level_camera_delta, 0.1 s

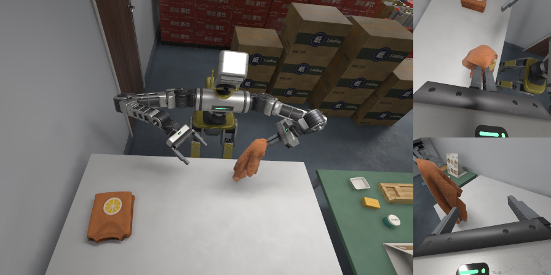R 27 757 509, 75 34 -56, -60 0 -80, 110. L 326 704 537, -65 75 -7, -10 0 99, 5. Base. Camera 1892, 8 78 62, 100 -10 0

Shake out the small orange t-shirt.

R500500500 L481473502498497507495 B500500500
